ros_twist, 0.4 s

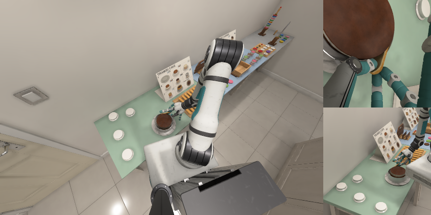R 426 -47 91, 27 60 -75, 94 -34 7, 8, tips 0 -13 147, 110 -35 132, 7 10 148, -7 9 147, -112 -36 130. Base. Camera 8 164 888, 51 -17 -84, -31 -95 0

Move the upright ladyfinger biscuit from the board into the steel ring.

twist: {linear: {x: -0.006, y: -0.011, z: 0.015}, angular: {x: 0.00, y: 0.00, z: 0.00}}
gripper: {position: 0.000}
thumb: {thumb_x: 0.000, thumb_y: 0.004, thumb_z: -0.003}
index: {index_x: -0.019, index_y: 0.008, index_z: 0.017}
middle: {middle_x: -0.003, middle_y: -0.003, middle_z: -0.003}
ring: {ring_x: 0.002, ring_y: -0.005, ring_z: -0.001}
little: {little_x: 0.017, little_y: 0.005, little_z: 0.013}
cmd_vel: {linear: {x: 0.000, y: 0.000}, angular: {z: 0.000}}
